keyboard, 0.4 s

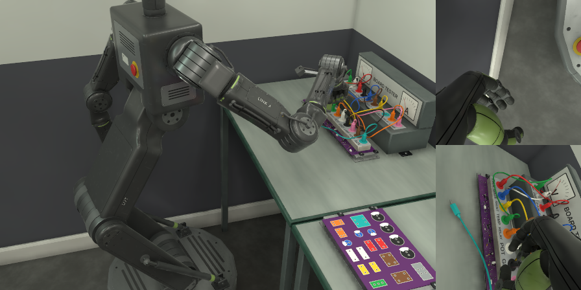R 381 761 1359, 9 99 -7, 36 4 93, 12, tips 18 28 107, 17 66 108, 6 44 74, -10 41 66, -21 39 59. L -485 1230 1415, -44 65 -62, -6 -71 -71, 36, tips 15 -21 124, 21 -72 126, 4 -73 125, -12 -73 122, -27 -75 109. Base. Camera 1668, 0 55 83, 100 1 0

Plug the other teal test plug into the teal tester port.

R> a25 f30 w37 i6 e12 j6 x1
